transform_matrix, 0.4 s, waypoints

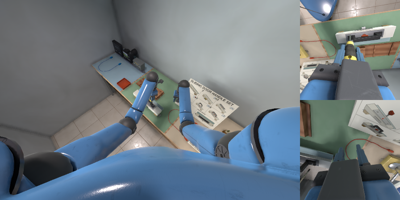R 540 -300 894, 0 0 -100, -33 -94 0, 40. L 526 -62 1009, 0 1 -100, 93 36 0, 33. Base. Camera 97 -7 1684, 51 -5 -86, -10 -100 0
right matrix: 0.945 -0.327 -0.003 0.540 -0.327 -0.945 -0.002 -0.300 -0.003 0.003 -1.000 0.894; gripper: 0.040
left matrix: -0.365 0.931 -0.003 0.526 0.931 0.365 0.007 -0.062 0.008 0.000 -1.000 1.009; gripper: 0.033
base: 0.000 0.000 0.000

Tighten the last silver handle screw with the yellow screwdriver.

right matrix: 0.945 -0.327 -0.004 0.541 -0.327 -0.945 -0.002 -0.300 -0.003 0.003 -1.000 0.894
left matrix: -0.695 0.719 -0.008 0.539 0.719 0.695 -0.001 -0.081 0.005 -0.007 -1.000 1.009; gripper: 0.023
base: 0.000 0.000 0.001
